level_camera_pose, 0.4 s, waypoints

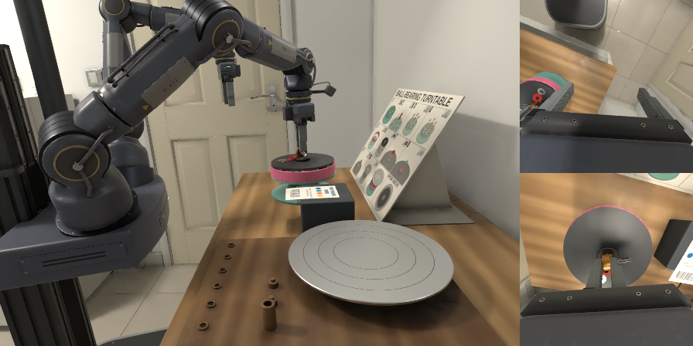R 101 190 900, 0 100 1, 19 1 -98, 13. L -107 63 1108, 0 100 0, -20 0 98, 110. Base. Camera 329, -2 28 96, 100 8 0
R525548475500600501519501402013 L473516527500600500480500598110 B500500500

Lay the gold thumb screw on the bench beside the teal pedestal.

R525550474500600500433500426000
